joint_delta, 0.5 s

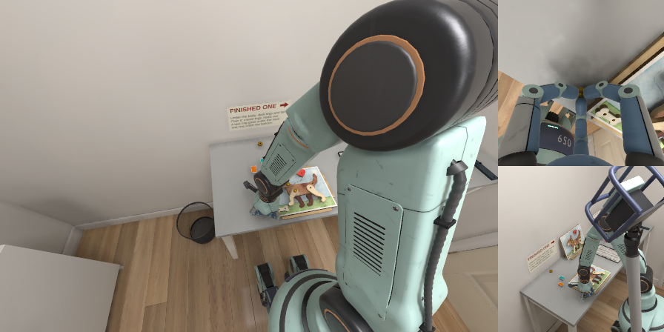R joints -16 16 140 -11 14 107, 273 85 14, 0 0 -100, 15 -99 0, 9, tips 0 -13 133, 11 6 133, -11 7 133. Torso joints 228. Base. Camera 46 195 665, 57 -12 -81, -21 -98 0

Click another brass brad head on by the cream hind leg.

R540408489566603418491t500502498i497498498m502498498 B500500500
